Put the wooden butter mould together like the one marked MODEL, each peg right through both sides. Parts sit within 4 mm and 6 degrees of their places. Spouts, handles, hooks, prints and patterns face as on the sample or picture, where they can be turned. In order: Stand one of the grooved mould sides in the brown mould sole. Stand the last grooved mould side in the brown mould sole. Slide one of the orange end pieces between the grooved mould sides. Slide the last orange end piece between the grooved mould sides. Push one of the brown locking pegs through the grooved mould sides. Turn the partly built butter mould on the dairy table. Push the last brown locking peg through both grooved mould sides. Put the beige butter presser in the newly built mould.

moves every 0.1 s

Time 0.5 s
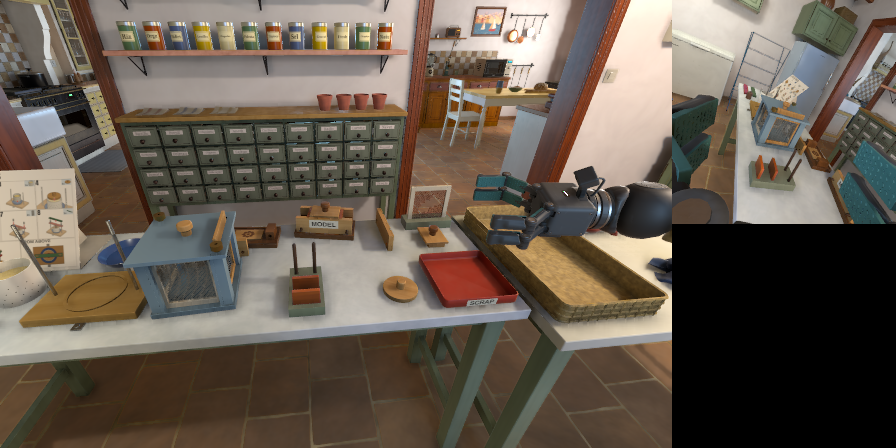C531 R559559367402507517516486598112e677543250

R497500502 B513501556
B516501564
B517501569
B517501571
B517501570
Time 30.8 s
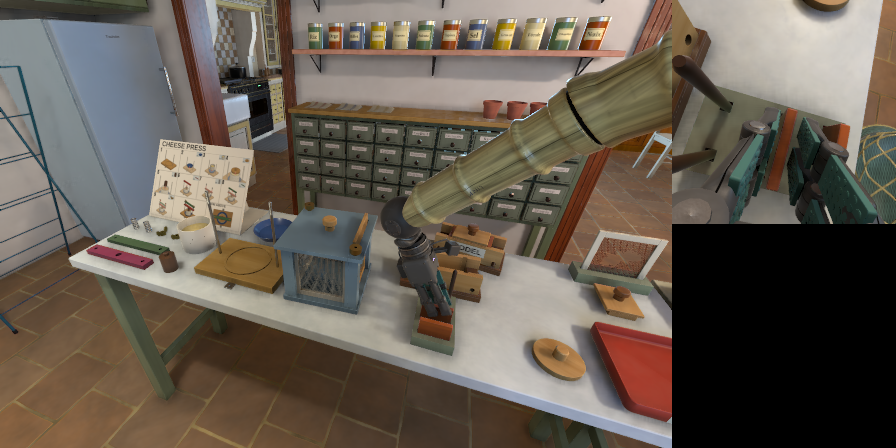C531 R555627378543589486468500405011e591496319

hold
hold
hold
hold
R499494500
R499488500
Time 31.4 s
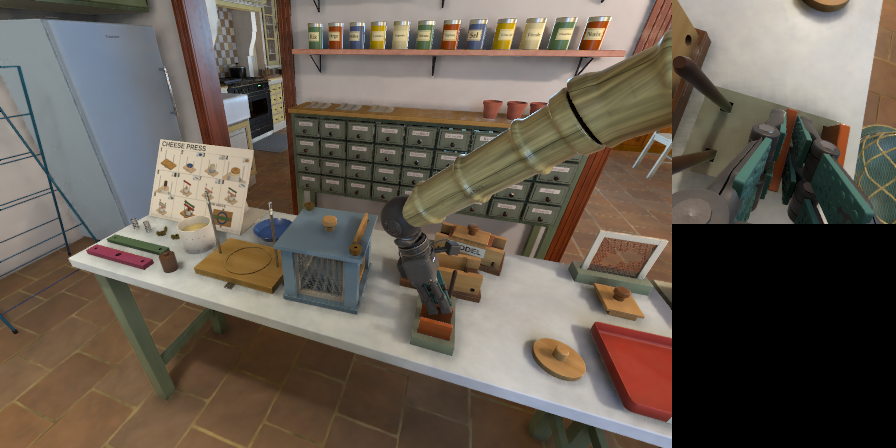C531 R555626378543589486468500405009e591496319

R500479501
R502473502500498500500
R505466506500492500500
R509460510500486500500
R511456513500483500500
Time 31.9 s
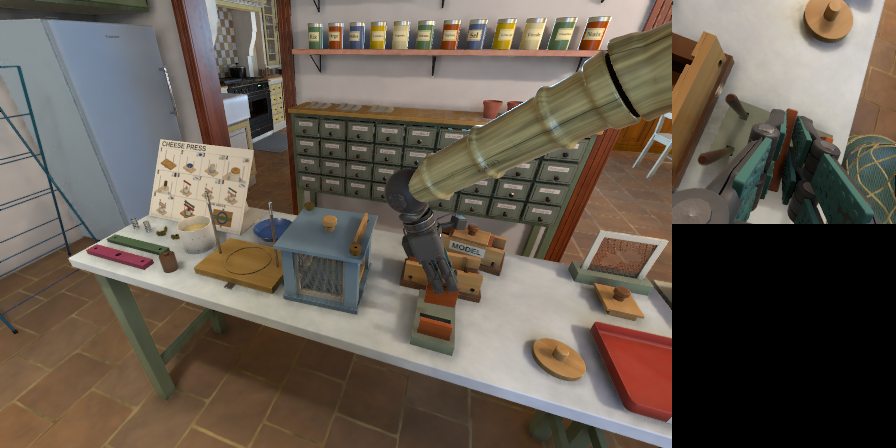C531 R557610380544589491479500402009e595489311

R511455515500481500500e519489477
R512462515500481500500
R512471515500481500500
R512481515500481499500
R512489515500481499500
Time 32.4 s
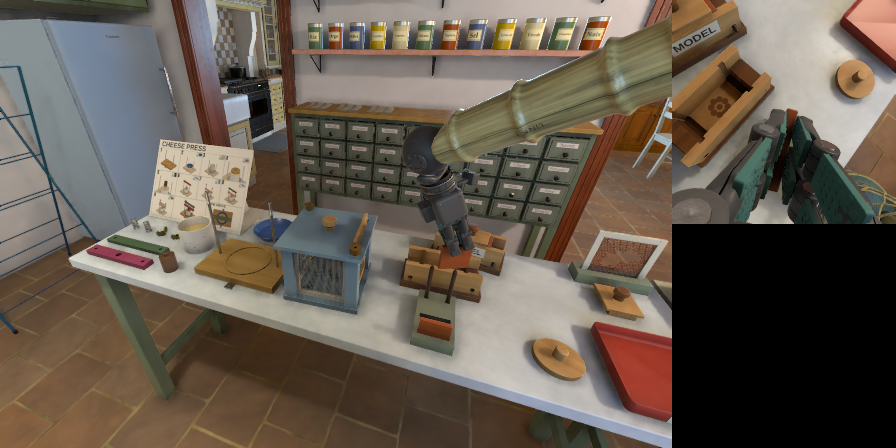C531 R563591389545589507516500401009e605486301

R512494515500481500500
R511496515501481500500
R511498514501481500500
R511500514500481500500
R512503514500481500500
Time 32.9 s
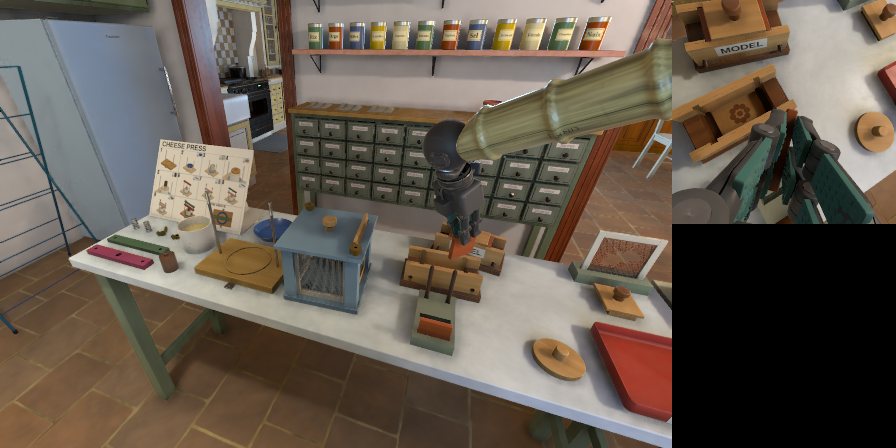C531 R570589397539589522550500413009e615490298

R512507515501481500500
R511512514501481500500
R511515514500480500500
R512517514500480500500
R511518514500481501500
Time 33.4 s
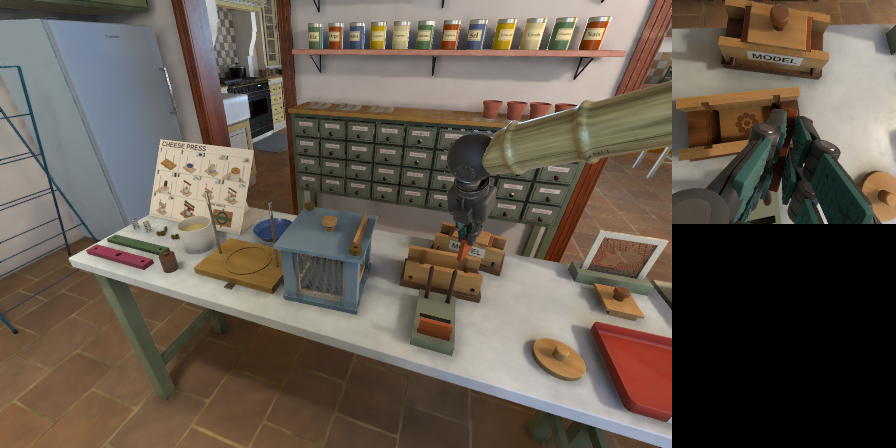C531 R576596405529589535578500437009e627498297

R511519514501481501500
R511518514501482500500
R510516512500484500500
R507513510500486500500
R505509507501491500500
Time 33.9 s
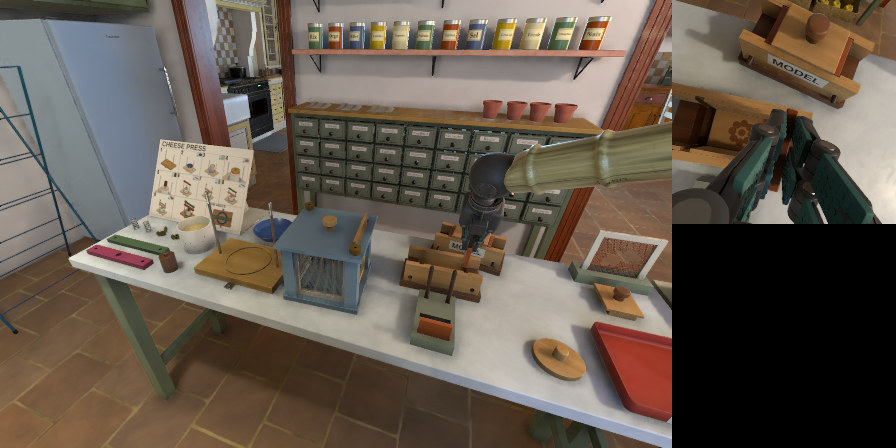C531 R581605412516589542594500465009e637508298

R503504504501495500500
R501501501500497500500
hold
hold
hold
R499503500
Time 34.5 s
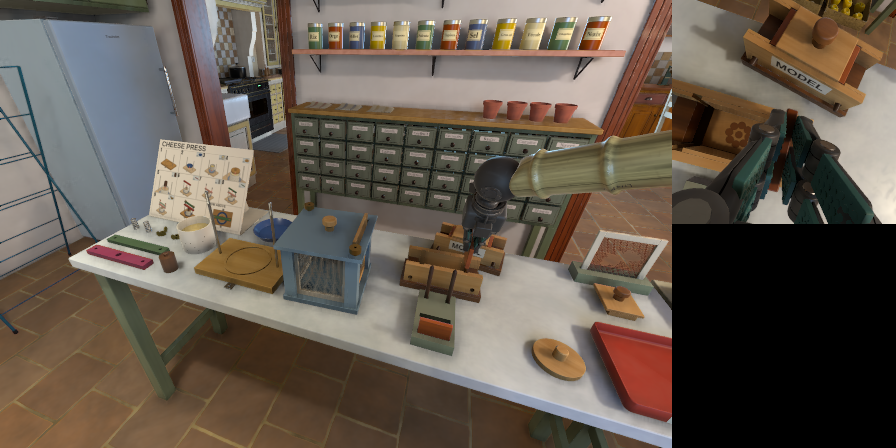C531 R582607414514589544595500470009e639510297

R499506500
R499507499
R499506499500499500500
R500505500
R500504500
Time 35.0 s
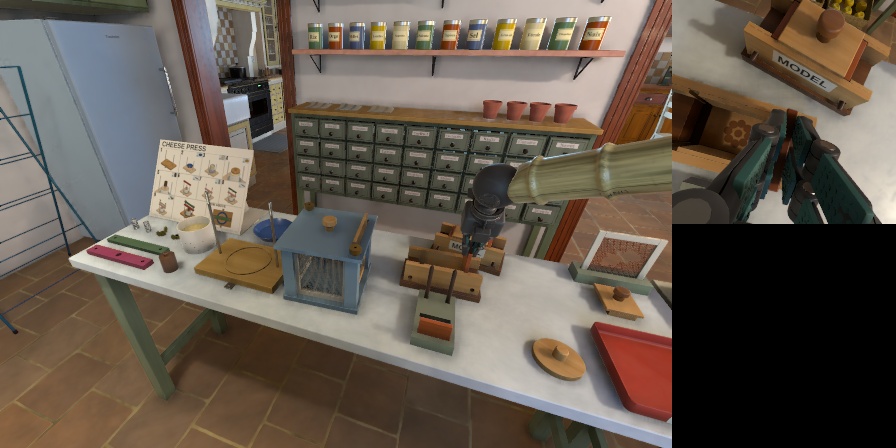C531 R582610413513589544596500471009e639511299

R499504500
R499503500
hold
R500500500
hold
hold
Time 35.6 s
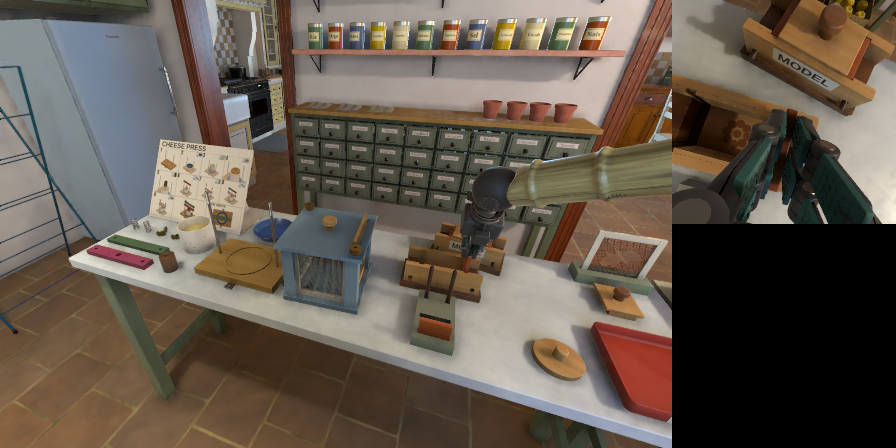C531 R582612414513589544596500471009e639512299

R499504499
R499509499
R500514500
R500518500
R499519500
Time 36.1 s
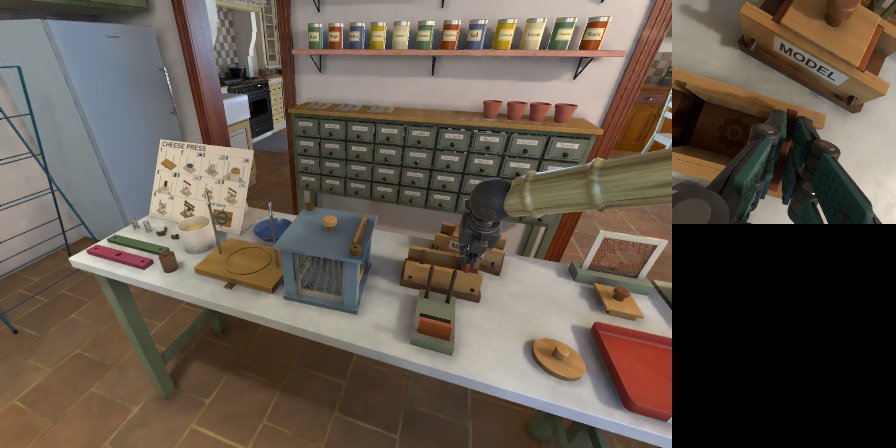C531 R582619413513589544596500471009e639514301

R499517500
R499513499
R500510499
R500507500
R499505500
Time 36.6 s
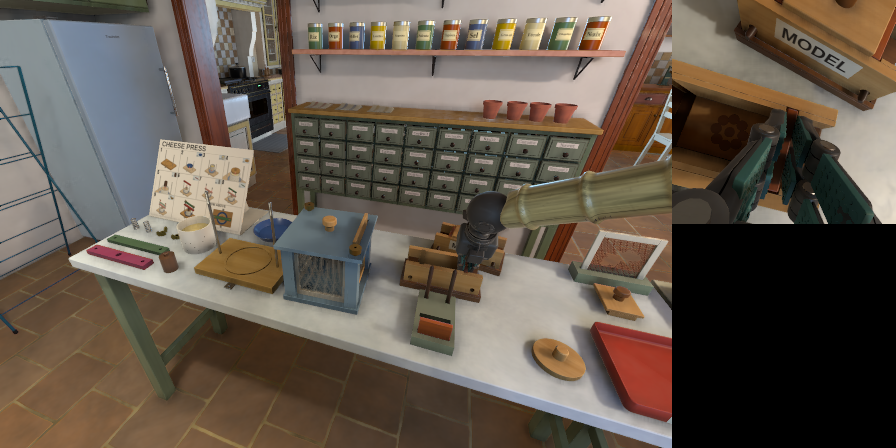C531 R582624414513589544596500471009e638516304

R499503499
hold
R500503500
hold
R500500500500500500500
hold
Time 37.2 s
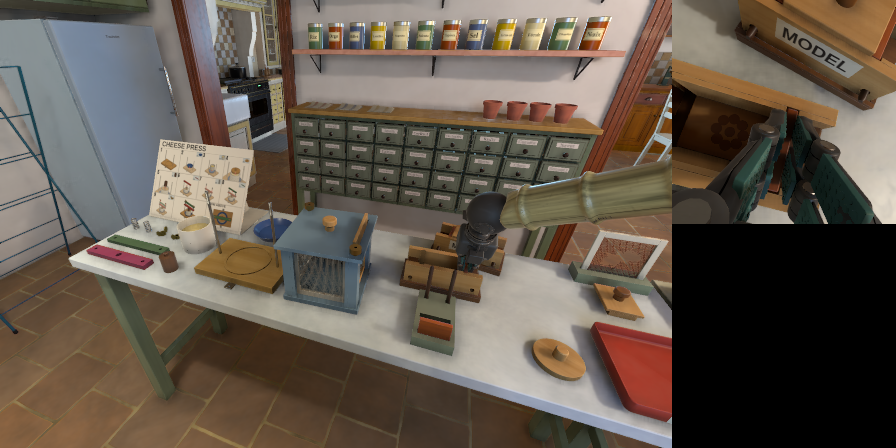C531 R582624413513589544596500471009e638516304

hold
hold
R499500500500500500515
hold
hold
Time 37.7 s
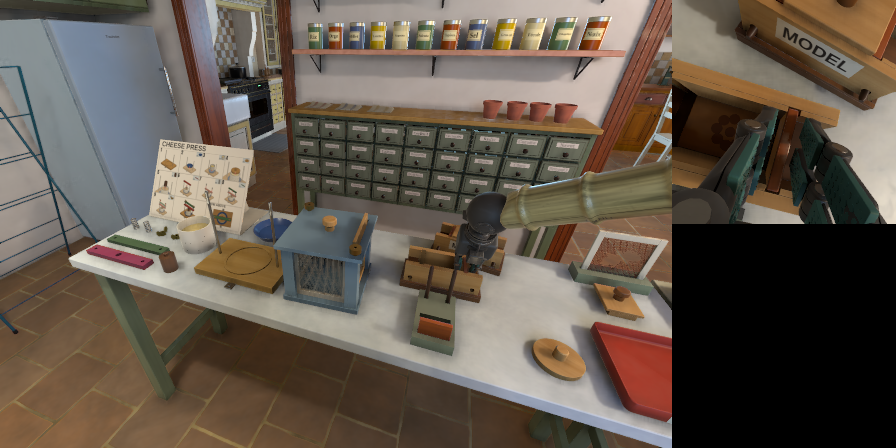C531 R582624413513589544596500471025e638516304

hold
hold
R500497500
R500493500
R499483499500499500503
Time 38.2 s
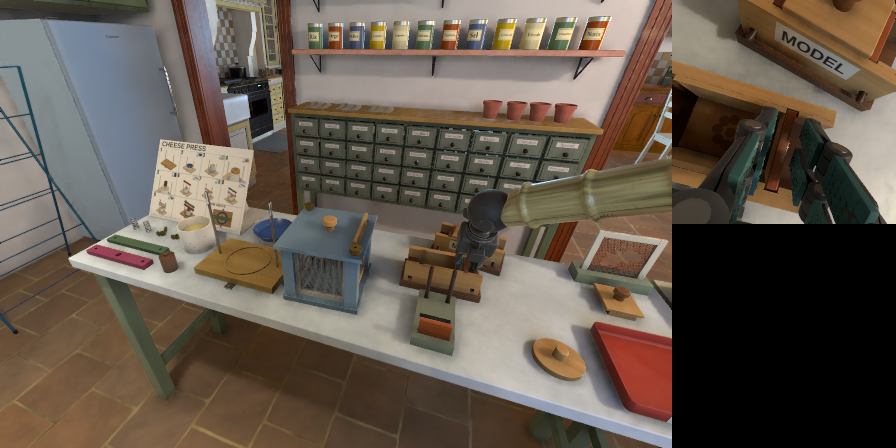C531 R582623413513589544596500471024e638516303

R497473497500497500512
R493470491500491500500
R489472485499486500500
R487474482499483500500
R486475481500482501500
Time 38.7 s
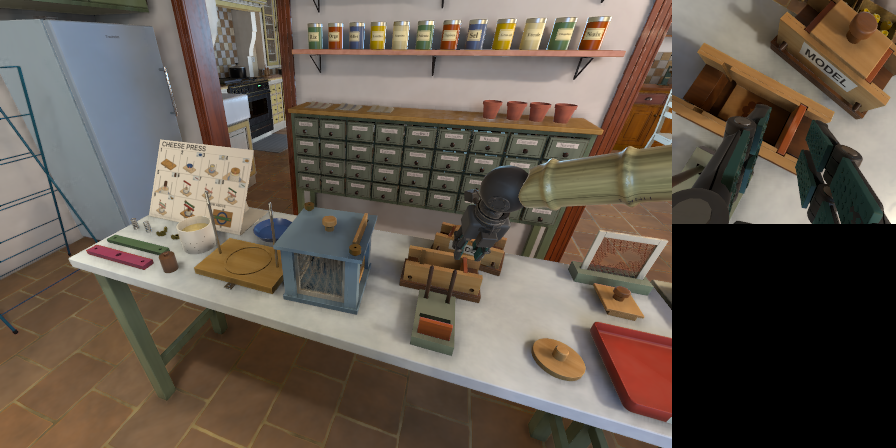C531 R577607406503589546600500493036e644512293

R486478481500481501500
R486481481499481500500
R486486482499482500500
R486490482500482500500
R487494481500482500500
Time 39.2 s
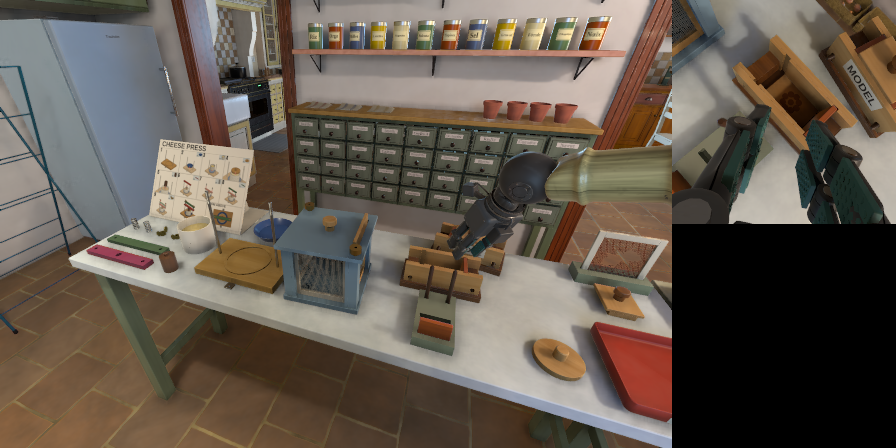C531 R571599397489589544597500524036e653515283

R486497480499481501500
R486500481499482501500
R486503481500482500500
R486505480500481500500
R486507480499481500500
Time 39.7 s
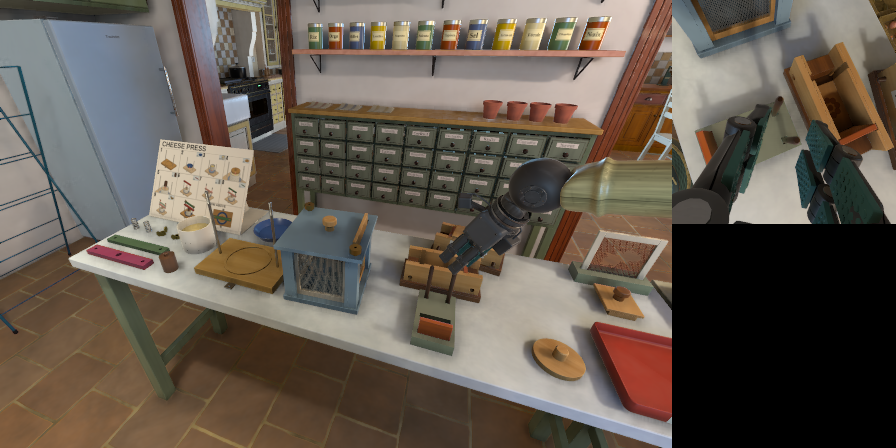C531 R563600385473589537580499559036e659522279

R486511481499482500500
R486515481500482500500
R486517480500482501500
R487519480499482501500
R487519481499482500500
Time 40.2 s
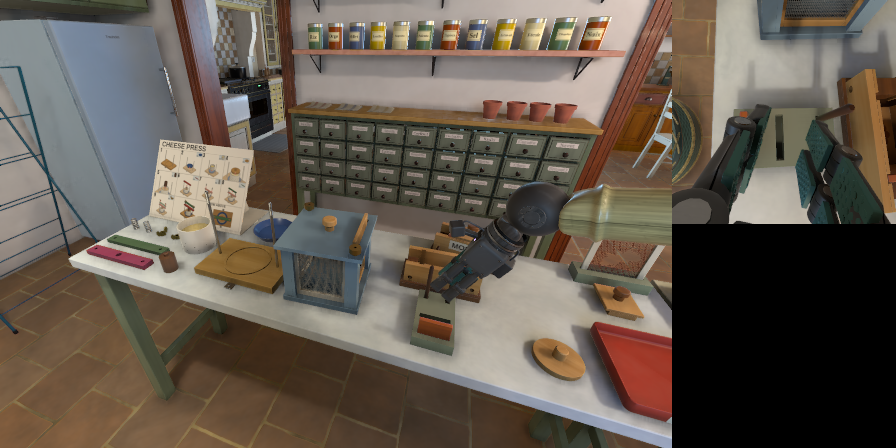C531 R556609374463589525556500583036e663531280

R486518481500482500500
R488515483500484500500
R491513486500487500500
R493509490499491500500
R495505494499494500500
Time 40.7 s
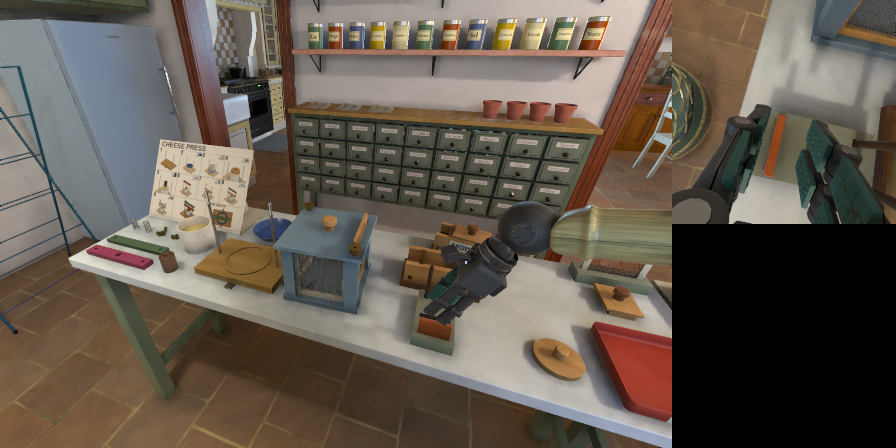C531 R551616366458590515534500594036e665536282

R497503497500497500500
hold
hold
R501504500
R501510500500500500493
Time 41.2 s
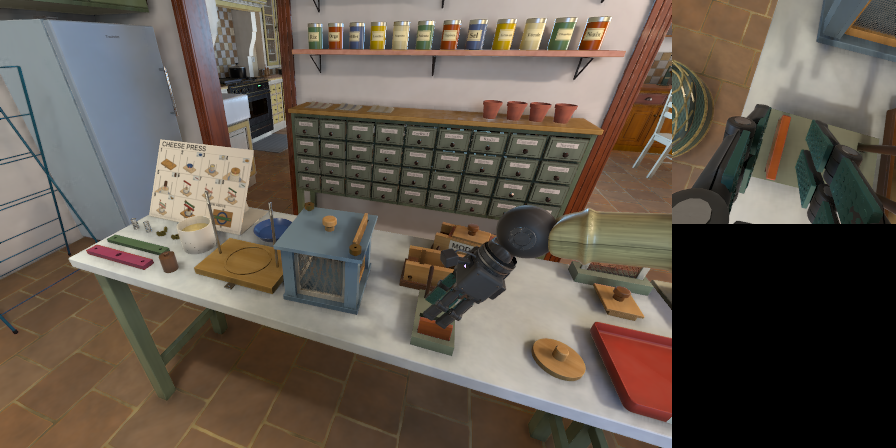C531 R551617366458590514532500595036e665537283

R501516500
R501519500501500500491
R500517500
R500512499
R500506499
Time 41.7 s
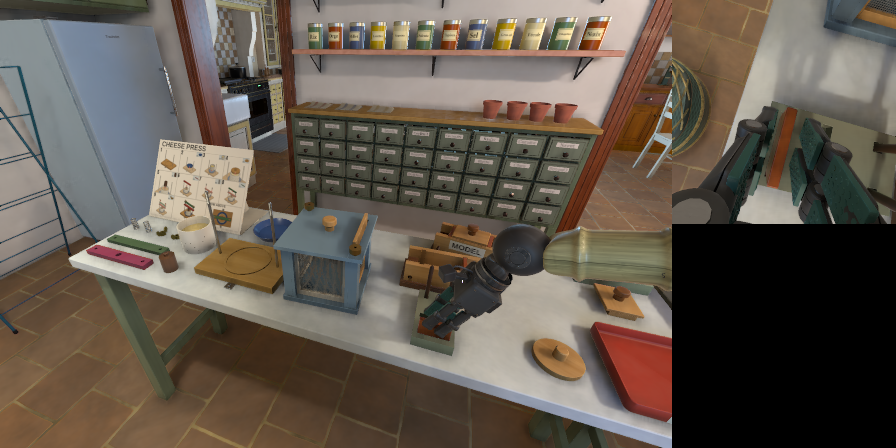C531 R551626366458589515532499595024e665540284

R500502500
hold
R499500500500500500476
hold
hold
hold
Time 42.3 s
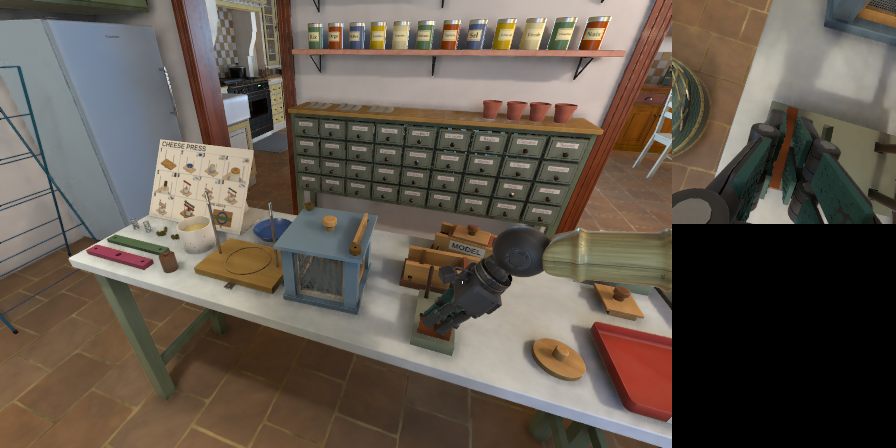C531 R551626366458589515532499595010e665540284

hold
hold
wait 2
R500494500
R500488500
R499480501
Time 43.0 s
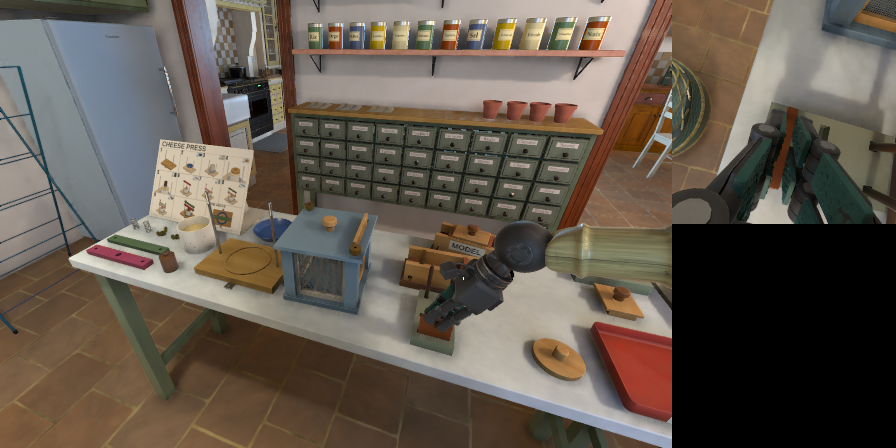C531 R551623366458589515532499595009e665540284

R499474504500502500500
R500471510500508500500
R501469517500513500500
R501467521500517500500
R501464523500519500500
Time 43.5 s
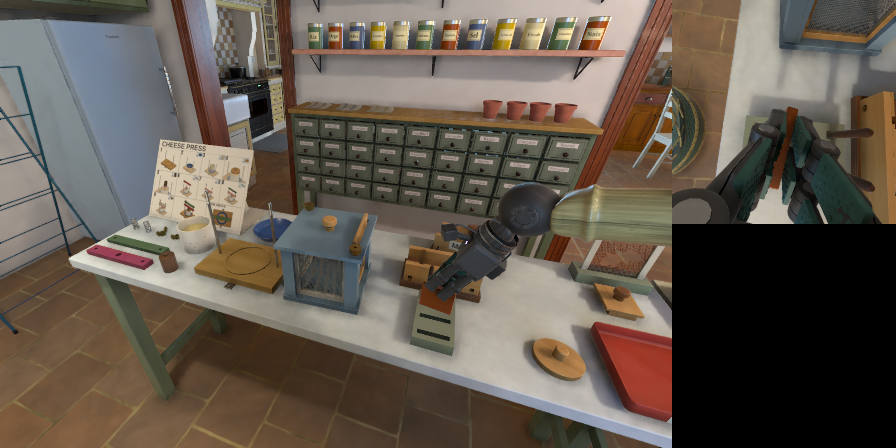C531 R552606374462589524552500586009e663531282

R502463524500519499500
R502463524500519499500
R501467524500519500500
R501471524500519500500
R502481523500518500500
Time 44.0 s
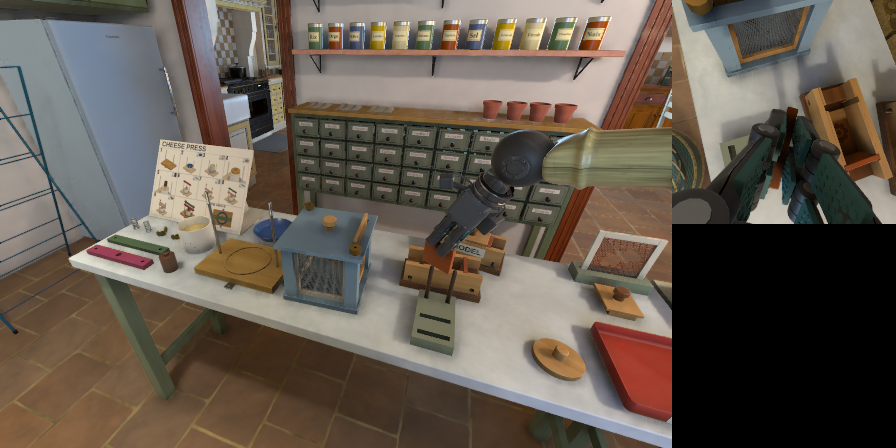C531 R553588387472590535579500562009e654517283

R502491524501518500500
R502499524501519499500
R502503523500519499500
R502506523500519500500
R502507523501519500500
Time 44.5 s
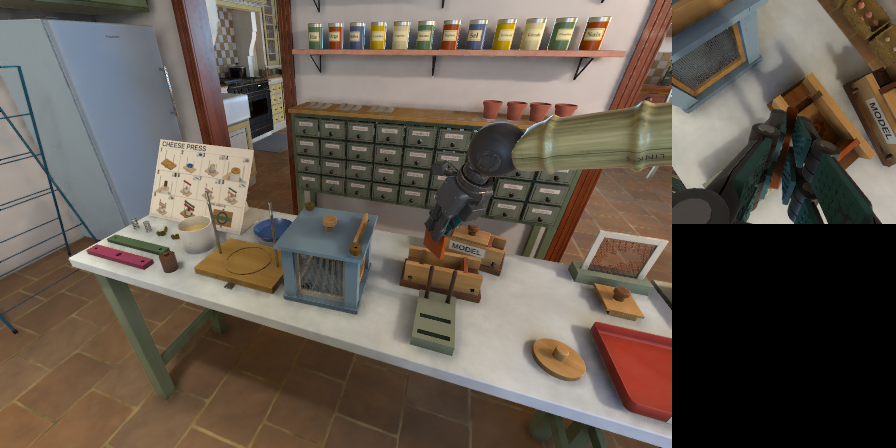C531 R554589400486590542595500531009e642507289

R502507523501519499500
R502508523500519499500
R501512523500519500500
R502517523501519500500
R502521523501519500500
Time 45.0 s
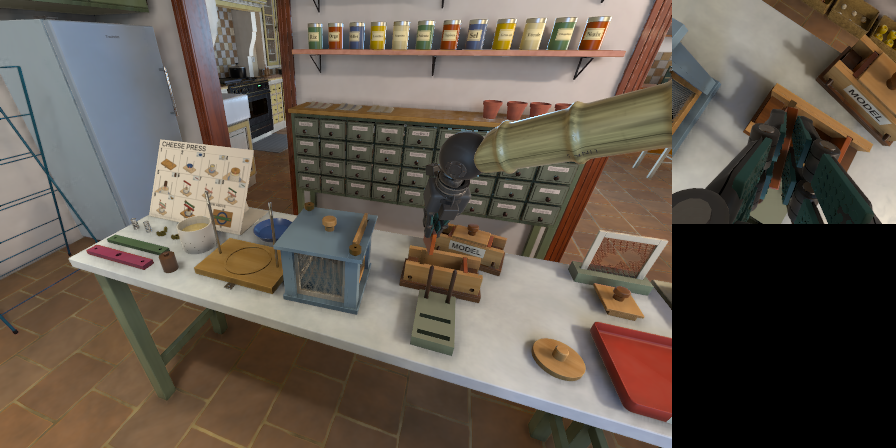C531 R555596413502589545600500495009e626500300

R502523521500518499500
R501522519500515499500
R501519516501513500500
R501513510501509500500
R501507505500505500500
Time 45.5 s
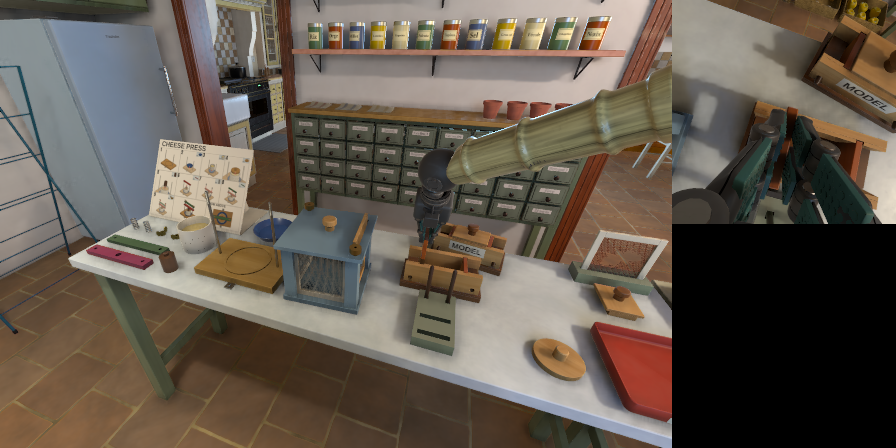C531 R556606421513589543596500471009e614500311

R500503502500502500500
hold
hold
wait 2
R500502500
R500505499500501500500
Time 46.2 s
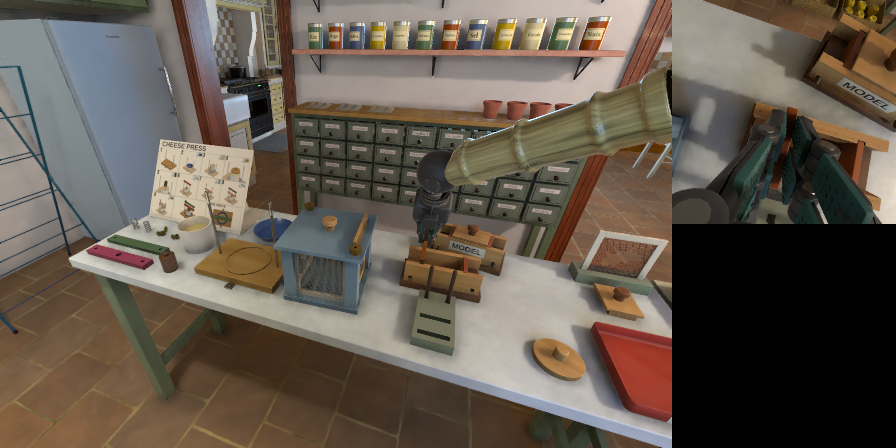C531 R556606422513589543595500470009e613500312

R499507499
R499506499
R500505499
R500505500
R500505500
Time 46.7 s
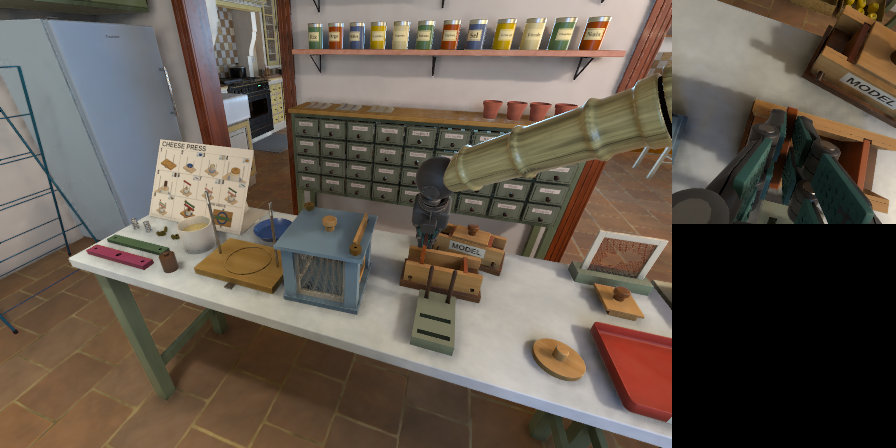C531 R556610422513589543595500469009e612501313

R500504500
hold
hold
hold
R499504499
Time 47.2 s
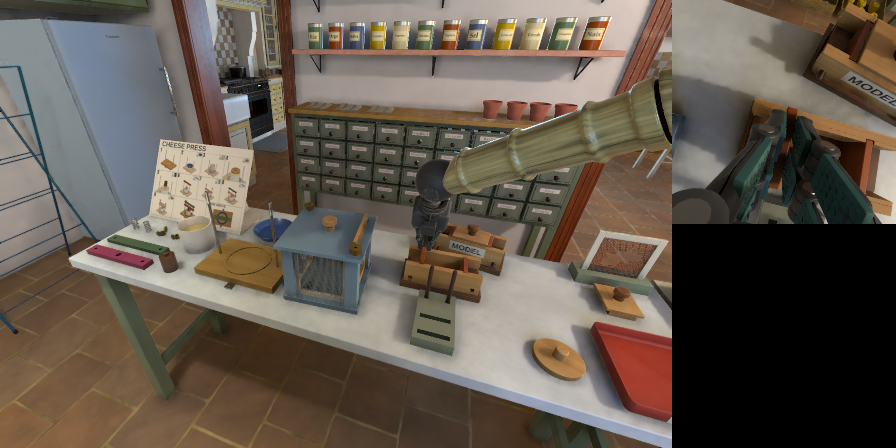C531 R556611422513589543595500469009e612502313

R500509499
R500515500
R500518500
R499518500
R499516500
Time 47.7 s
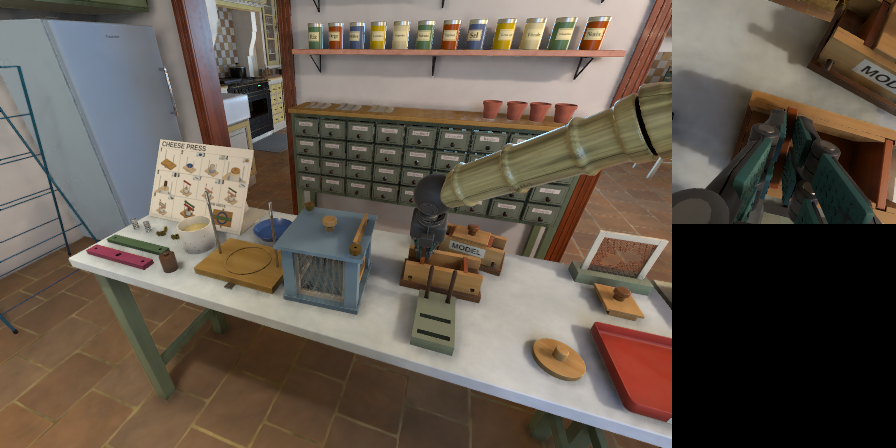C531 R556619421513589543595500469009e611504316

R499513500
R500510500
R500507500
R500505500
hold
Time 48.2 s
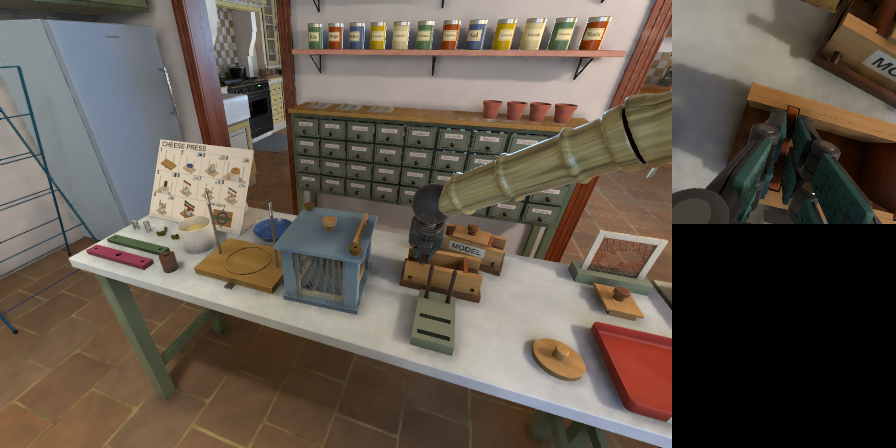C531 R556624422514589543595500469009e610506319

hold
R500501500500500500515
hold
R500501500
hold
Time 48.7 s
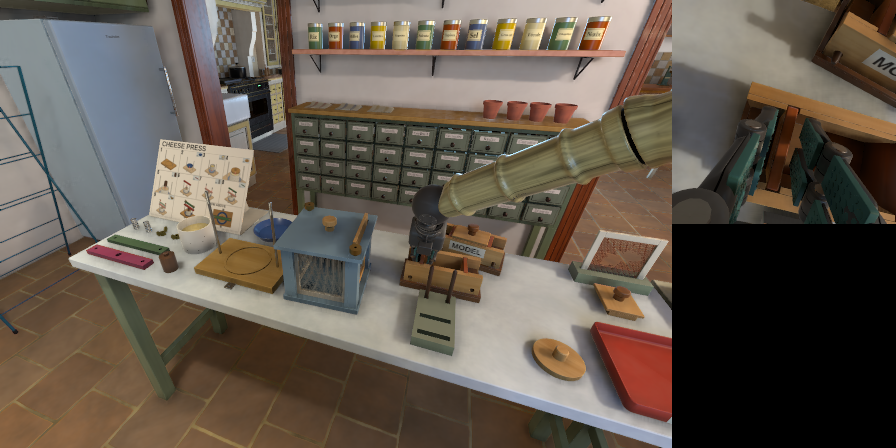C531 R556625422514589543595500469024e610506319

R500497499
R500491500
R500484499499501500500
R501476498497503500503
R502477495494506502508
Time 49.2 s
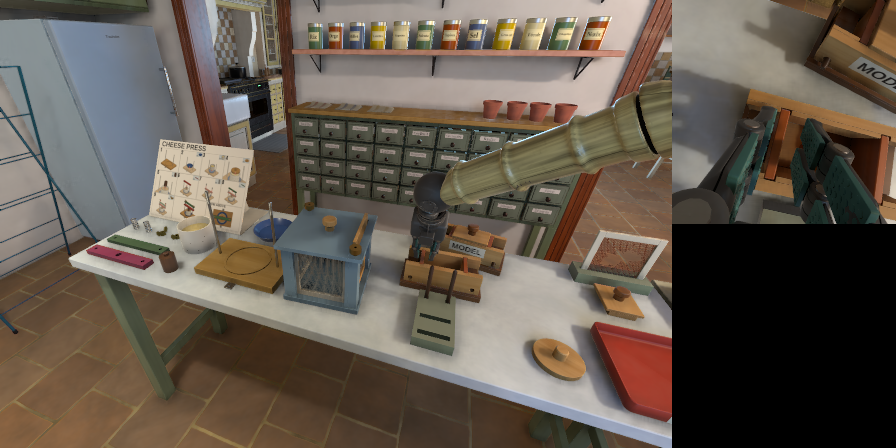C531 R556617421515591540594500466032e611504316

R505484491490509504500
R508491489488512506500
R507493489488513507500
R507493489488513507500
R507492488488513508500
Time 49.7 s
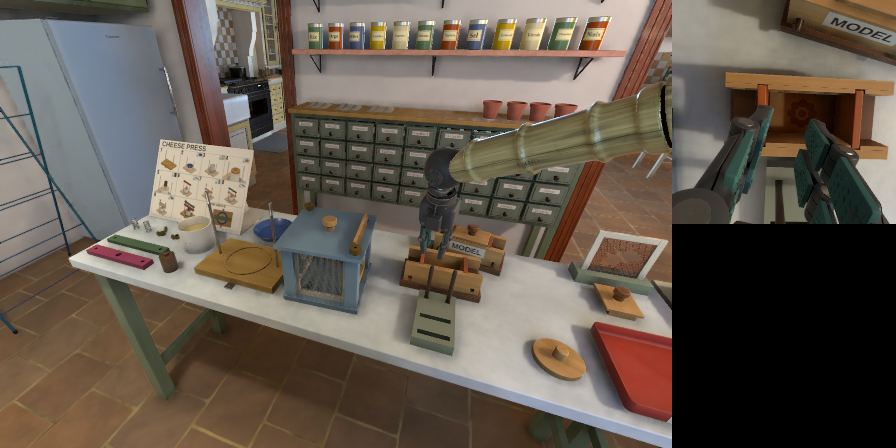C531 R560612415510598516584501446032e617506315

R507492489488513508500
R507492489488513508500
R507492489489513509500
R507492489490514510500
R507493488491513510500
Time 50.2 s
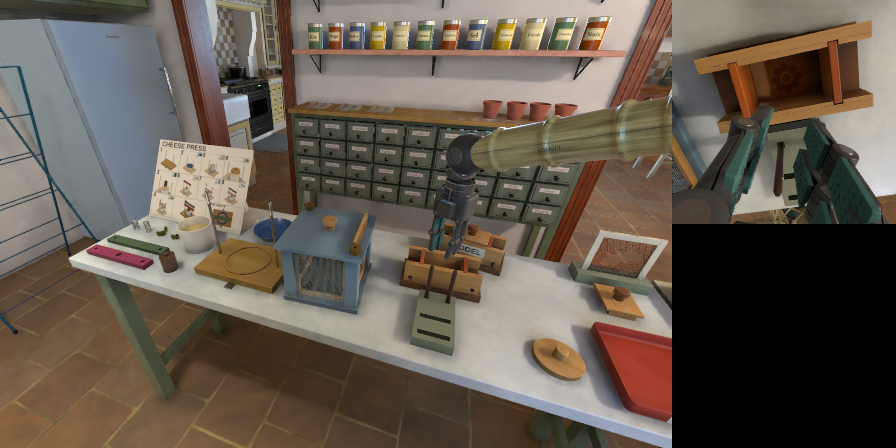C531 R564607409494600495567501426032e624511313

R507493489491513511500
R506494489491513511500
R506497489492513511500
R506500490493513512500
R507503490493513513500
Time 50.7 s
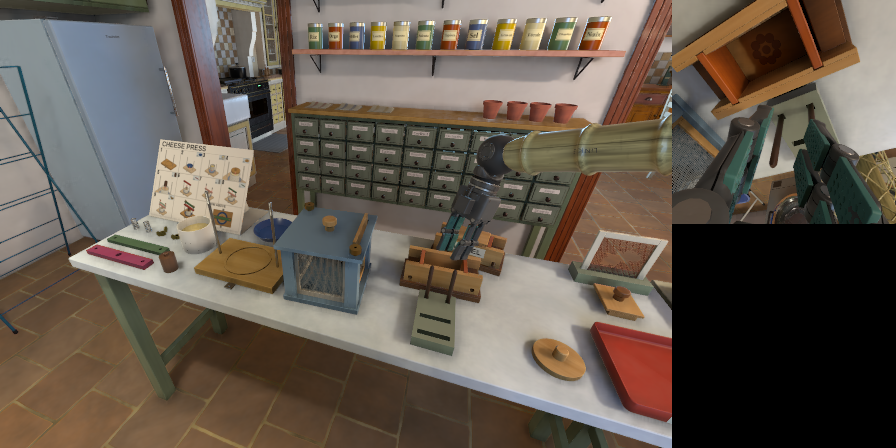C531 R568606403470594485547501412032e635518308

R507505489493513513500
R506505489494513513500e528522485
R506505490496513513500e534532482
R507506490496513513500e534534480
R507507489496513514500e533534478
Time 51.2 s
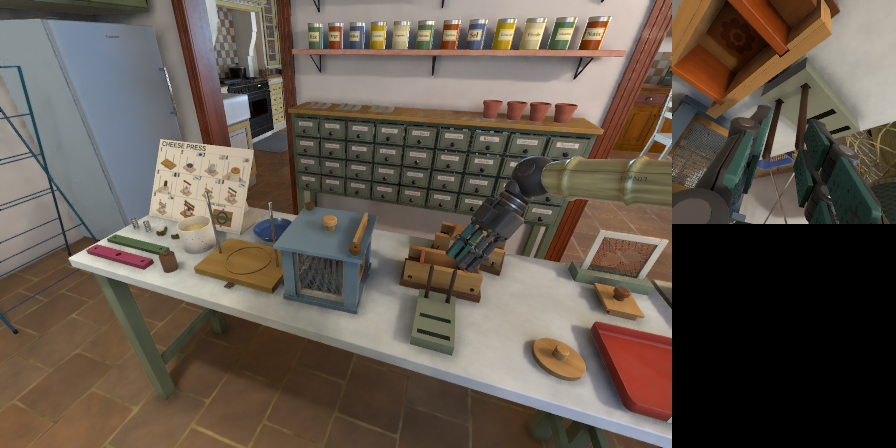C531 R572609397444582486523500403032e652532300

R506507490498513514500e533538476
R506508489499513514500e531537474
R507509490499513514500e529539473
R506508491499512513500e526538473
R505508492499510511500
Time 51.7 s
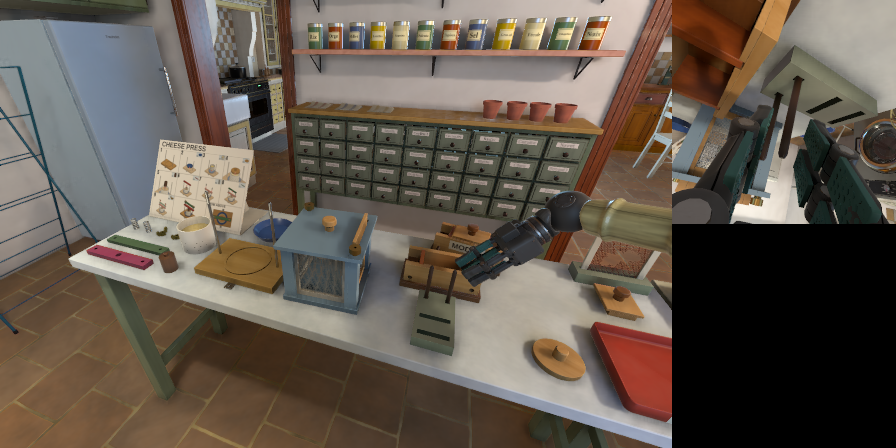C531 R576613392424565500500500400032e668552286

R504505494500508509500
R501504496500505506500
R500502498500503503500
hold
hold
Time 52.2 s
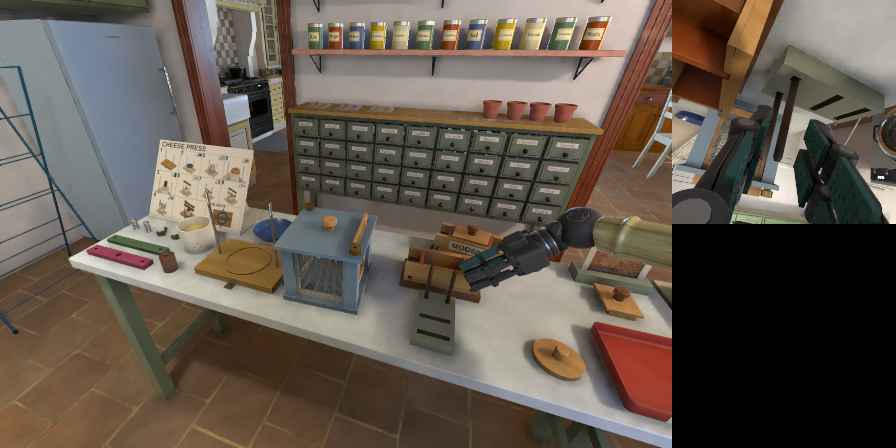C531 R577615391419559505493499400032e672558280

hold
R497502500
R493504499501500500500
R488507499e500507503
R485509500501499500494e500511505
R484511501e499510507
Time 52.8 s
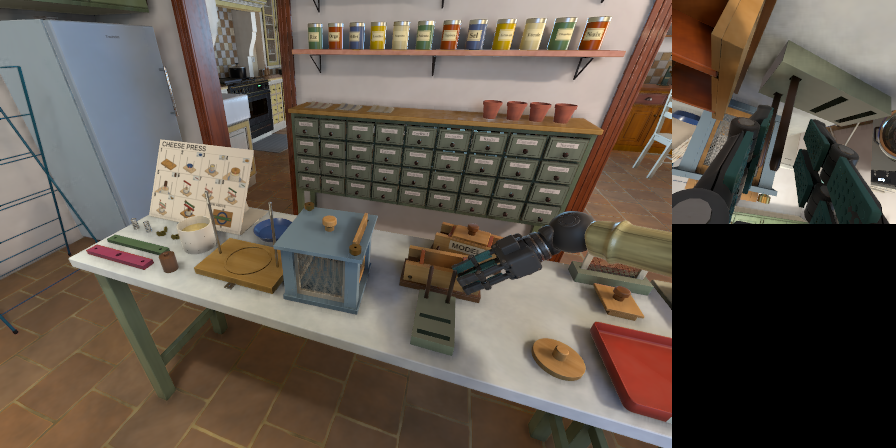C531 R572618390419559505494501400029e672560282

R485510501500500500495
R488508501
R491505500
R495503500
hold
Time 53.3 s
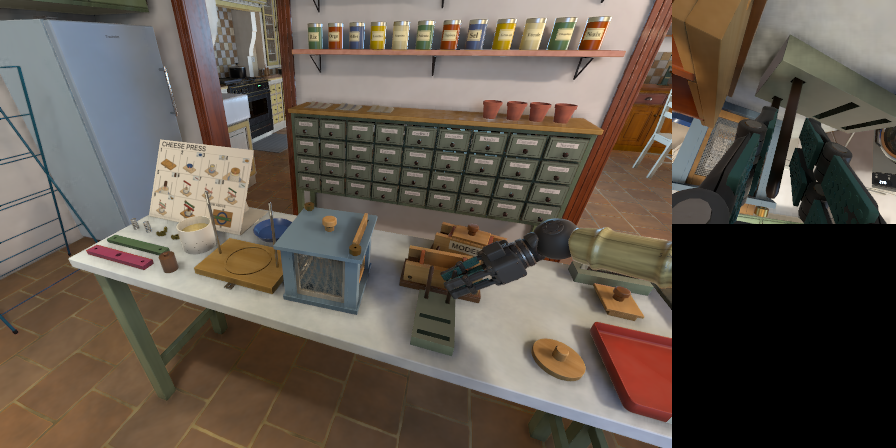C531 R567622391419559505494501400024e671562285

hold
R499499500501500500476
hold
hold
hold
